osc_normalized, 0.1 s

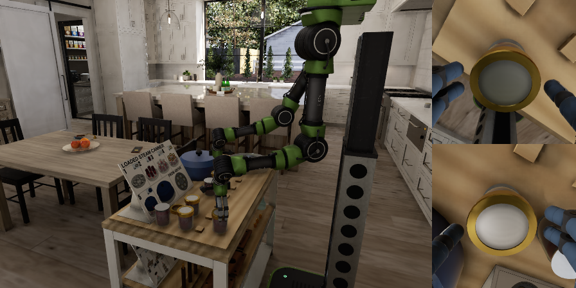R 563 -58 902, -2 2 -100, -52 85 3, 85, tips 0 -52 145, 12 50 146, -12 50 146. L 393 332 901, -2 2 -100, 54 -84 -3, 85, tips 0 52 145, 12 -50 147, -12 -50 146. Base. Camera 16 1293 1516, 36 -88 -29, -92 -38 0

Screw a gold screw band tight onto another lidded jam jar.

[0.000, 0.000, 0.000, 0.005, 0.000, 0.315, -0.34, 0.000, 0.000, 0.000, 0.000, 0.000, 0.000, 0.000, 0.000, 0.000, 0.004, 0.002, 0.001, 0.004, 0.001, 0.315, -0.35, 0.000, 0.000, 0.000, 0.000, 0.000, 0.000, 0.000, 0.000, 0.000, 0.000, 0.000, 0.000]
